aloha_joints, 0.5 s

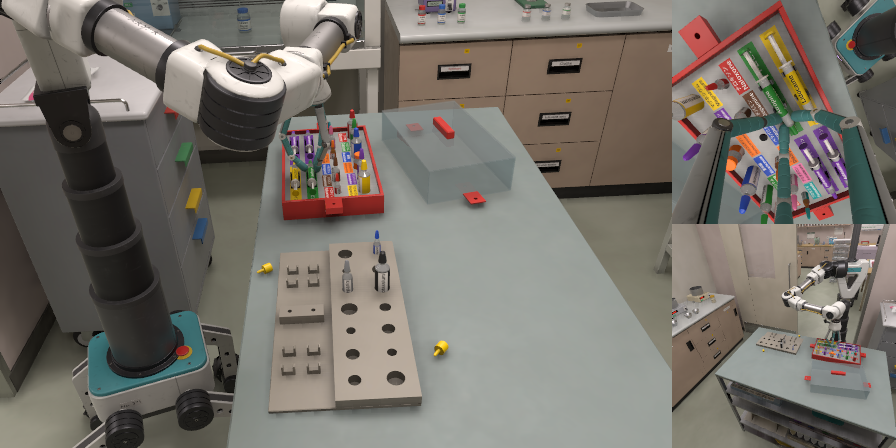R joints 59 50 -69 108 -110 92 130, 443 -169 53, 0 1 -100, -25 97 1, 12, tips 0 -9 201, 15 9 200, -8 5 200. Torso joints 463. Base. Camera 151 -1183 629, 26 78 -57, 94 -34 -4
[1.035, 0.867, -1.211, 1.881, -1.914, 1.604, 2.264, 0.07, 0.000, -0.009, 0.201, 0.015, 0.009, 0.200, -0.008, 0.005, 0.200, 0.463, 0.000, 0.000, 0.000]

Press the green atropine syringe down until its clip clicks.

[1.040, 0.868, -1.208, 1.890, -1.909, 1.613, 2.271, 0.00, 0.000, -0.003, 0.199, 0.010, 0.006, 0.199, -0.004, 0.003, 0.198, 0.463, 0.000, 0.000, 0.000]
